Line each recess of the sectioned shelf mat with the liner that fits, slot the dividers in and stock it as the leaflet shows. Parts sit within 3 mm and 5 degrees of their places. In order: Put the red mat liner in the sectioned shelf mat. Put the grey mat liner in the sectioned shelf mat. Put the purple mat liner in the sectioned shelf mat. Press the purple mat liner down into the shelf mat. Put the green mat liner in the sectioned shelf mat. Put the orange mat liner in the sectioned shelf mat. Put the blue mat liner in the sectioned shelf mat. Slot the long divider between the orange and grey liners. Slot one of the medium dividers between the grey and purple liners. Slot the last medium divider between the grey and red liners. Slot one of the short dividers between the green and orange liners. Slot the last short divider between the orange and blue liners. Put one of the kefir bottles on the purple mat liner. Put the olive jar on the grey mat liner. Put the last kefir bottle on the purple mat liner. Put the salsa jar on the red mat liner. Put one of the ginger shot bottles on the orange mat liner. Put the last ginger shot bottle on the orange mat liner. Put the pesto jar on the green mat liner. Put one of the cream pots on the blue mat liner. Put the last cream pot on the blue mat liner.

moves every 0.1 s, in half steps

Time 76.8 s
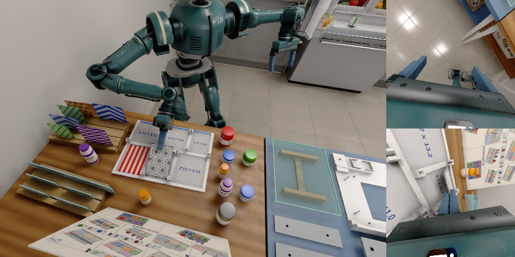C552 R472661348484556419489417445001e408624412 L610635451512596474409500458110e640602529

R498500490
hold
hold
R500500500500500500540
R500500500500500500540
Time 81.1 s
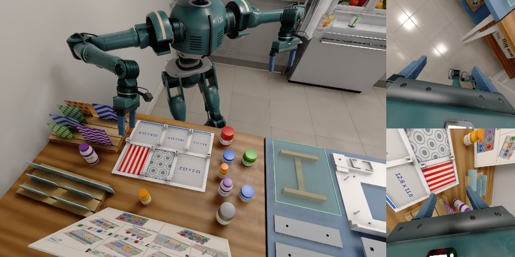C552 R440641356491588453483452414067e391604431 L610635451512596474409500458110e640602529

R397472514540498494460
R399472516540498494467
R401472516540500494500
R403474515538500494500
R411478514536500494500
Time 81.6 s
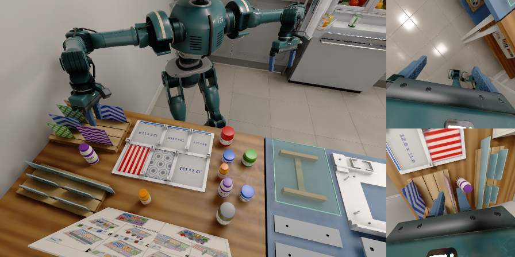C552 R416634360497598482482482403030e389601436 L610635451512596474409500458110e640602529

R429488511530500495500
R449500508522500497500
R472516504514500500500
R490528502508500501500
R498524500
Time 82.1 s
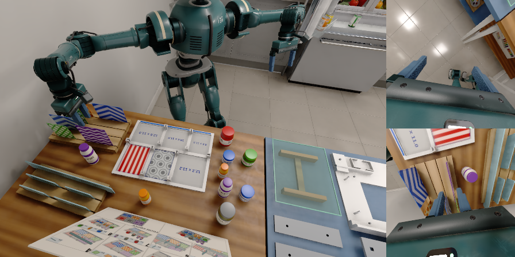C552 R405637362501600501482501402030e390603432 L610635451512596474409500458110e640602529

hold
hold
hold
R499516496
R499532494498500500483
R499544496
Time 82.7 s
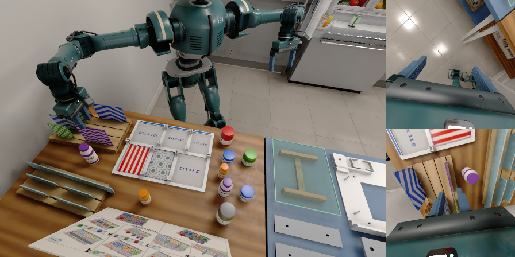C552 R405640361500600500482500402029e390602433 L610635451512596474409500458110e640602529

R500544498
R500540500
R500530500
R500518500
hold
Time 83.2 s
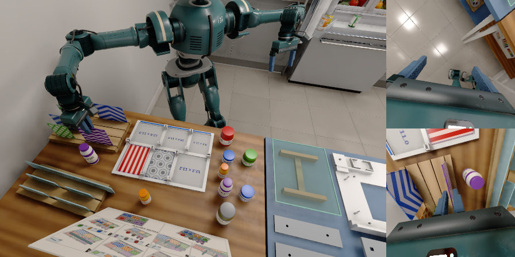C552 R405649361500600500482500402013e389602434 L610635451512596474409500458110e640602529

hold
R500498500500500500487
hold
hold
hold
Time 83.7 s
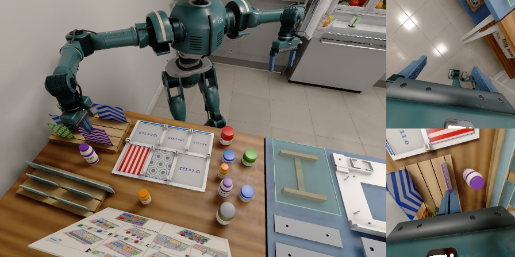C552 R405649361500600500482500402001e389602434 L610635451512596474409500458110e640602529

hold
hold
R500494498
R500486498
R500472498
R500458500
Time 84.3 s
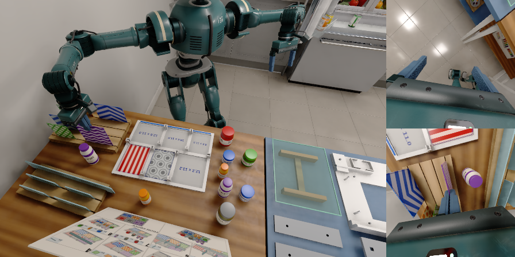C552 R405645361500600500482500402001e390602434 L610635451512596474409500458110e640602529

R500448502
R504446512
R508446535496500501500e488492524
R512446561492500501500e478484554
R515444581490502502500
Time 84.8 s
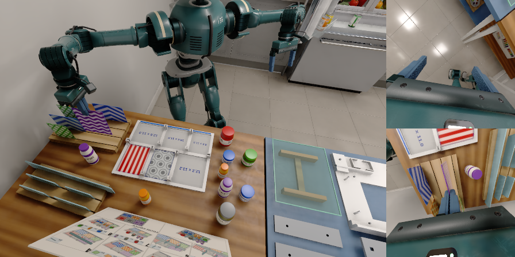C552 R406631370500600496482496402001e388600439 L610635451512596474409500458110e640602529

R518444590490502502500
R519440592490500502500e484458590
R517440593492500501500e493440596
R517438595492500501500e503430607
R519438592490500502500e516426613
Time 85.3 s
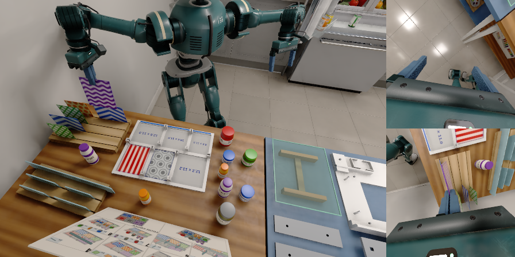C552 R410617392497599488482487403001e384588463 L610635451512596474409500458110e640602529

R521438592490500502500e521442610
R522440590490500502500e521470594
R527442585488500500500
R538450575486500500500e511512555
R554470546484500502500e504512526
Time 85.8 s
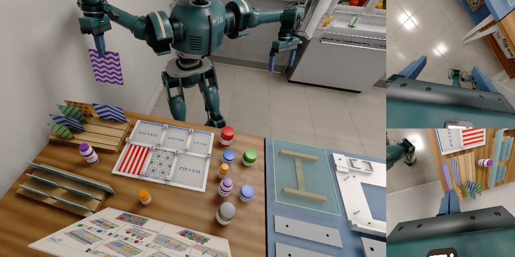C552 R419601415495597475482474405001e389582486 L610636452512596474409500458110e640602529

R569492511482500503500
R577516474480500503500
R581534447480500503500
R581544433482500503500
R580548429482500503500
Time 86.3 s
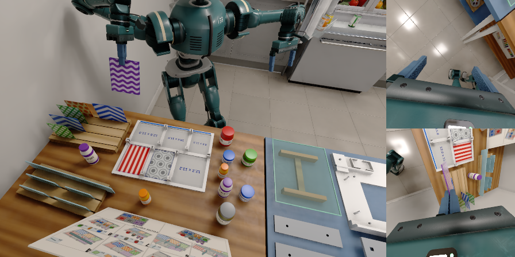C552 R436606407491591460483459410001e388578478 L610635451512596474409500458110e640602529

R578548427482500503500e513450413
R576546427482500503500e524442409
R574544430482498503500
R571542434482498501500e534468391
R567542435482500501500
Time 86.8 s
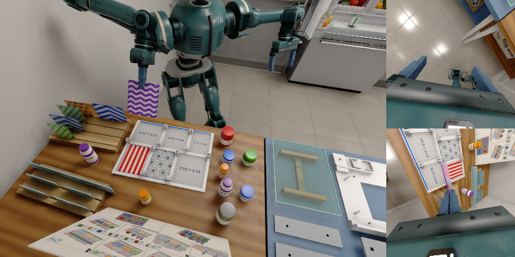C552 R457619388488583445484444418001e395566453 L610635451512596474409500458110e640602529

R567542435482500501500
R571542434482500501500
R574544432482500501500
R578546427482498503500e599480393
R580548427482498503500e588518387
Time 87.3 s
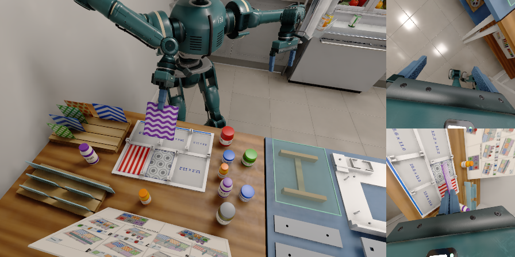C552 R474629372486574435486433427001e417554427 L610635451512596474409500458110e640602529

R578548427482498503500e580544388
R576546427480500501500e575558397
R574546430480500501500e573568410
R571548434482500503500e573566426
R564546441484498502500e574550446
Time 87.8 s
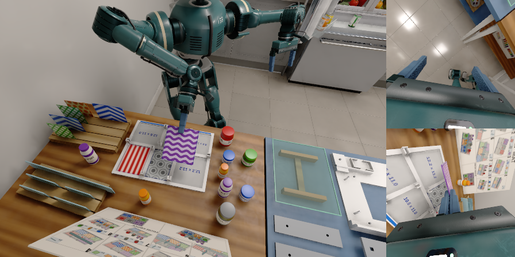C552 R495643353484562423488421439001e437568402 L610635451512596474409500458110e640602529

R551542451486498502500e565536461
R534542468490500502500e553530474
R516546483494500501500e535528480
R503548495e516530483
R500540498e506530487
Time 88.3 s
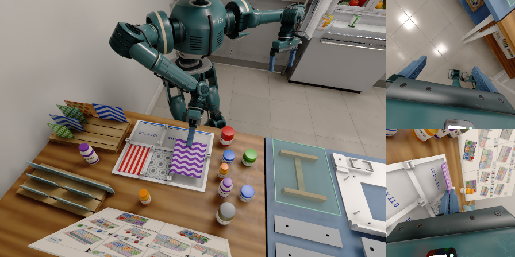C552 R501654348484557419489418444001e449577395 L610635451512596474409500458110e640602529

R500528498e505522491
R500514500e501512496
hold
hold
hold
R508504497500494500500
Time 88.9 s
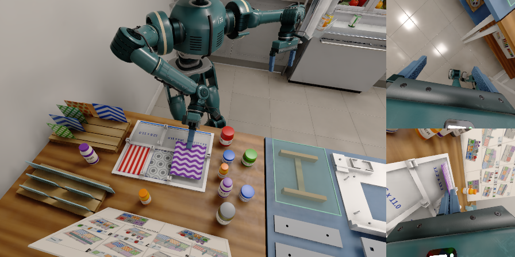C552 R501657348484557419489418444001e450580394 L610635451512596474409500458110e640602529

R513510494500490500500
R511514494
R507514493500498502500e501516494
R503510495
hold
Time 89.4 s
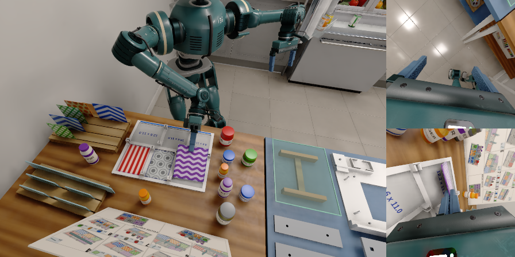C552 R503660346487557419492418444001e450582393 L610635451512596474409500458110e640602529

hold
R493488505500504500500
R487480508500506498500
R491482507500506498500
R496494503
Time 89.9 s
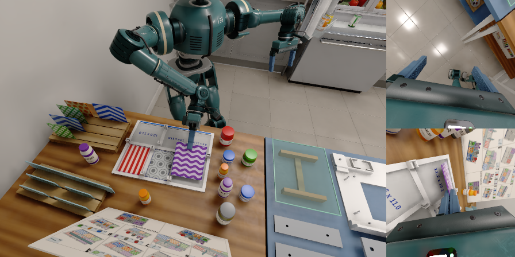C552 R501657347485557419490418444001e449581394 L610635451512596474409500458110e640602529

hold
hold
hold
R493500497 B499500502
R485500494500502500500 B498501506
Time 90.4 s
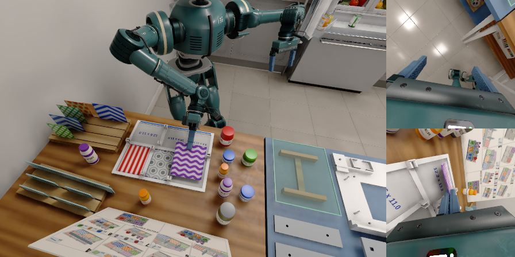C552 R501657347485557419489418444001e449581394 L610635452512596474409500458110e640602529

R475498494500504500500 B496502511
R469498493500506500500 B495502516
R462500489500508500500 B494503519
R456500487500508500500 B493503520
R458500487500508500500 B493503520
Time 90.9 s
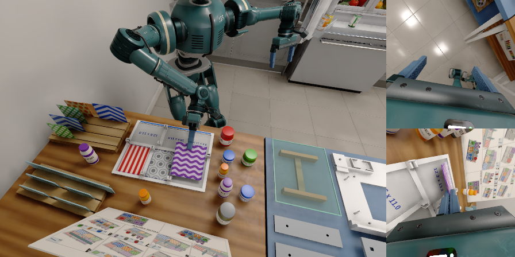C552 R501657347485557419490418444001e449581394 L613636462514596475412500452110e638602540

R459498488500508500500 B493502520
R461500487500508500500 B494502519
R469500490500506500500 B495502515
R478500493500504500500 B496502511
R488500497 B498501507
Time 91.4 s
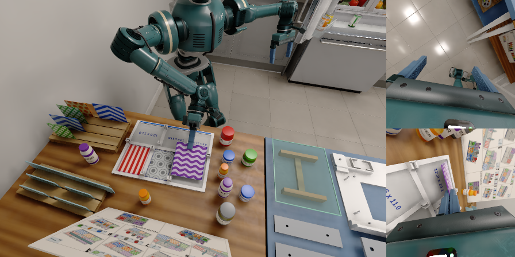C552 R502657347485557419490418444001e449581395 L615635471515596475415500447110e635602551

R494500498500502500500
hold
hold
hold
R506512498500500504500
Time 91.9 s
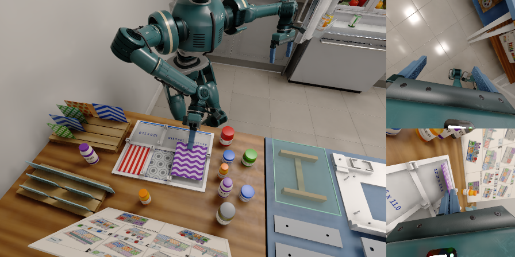C552 R502657347485557420489418444001e449581395 L615635471515596475415500447110e635602551

R510522496500500508500
R512518494
R510506494
R504504498498500496500
R496504498498500492500
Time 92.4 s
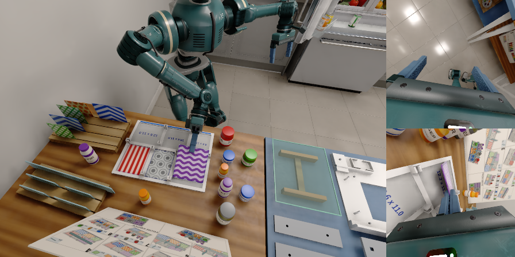C552 R503661346483557419491418444001e454582394 L615635471515596475415500447110e635602551

R494504488
R491502480500500496500
R493502478
R495502482
R498500490
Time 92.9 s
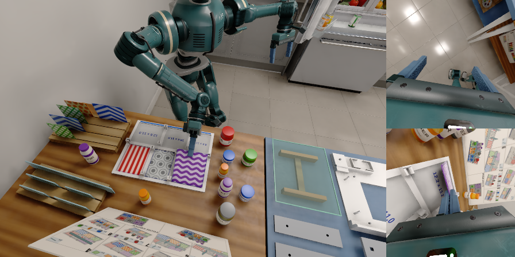C552 R502661341485557419489418444001e452583394 L615635471515596475415500447110e635602551

R498500496
hold
hold
R500500500500500500540
R500500500500500500540
R500500500500500500540
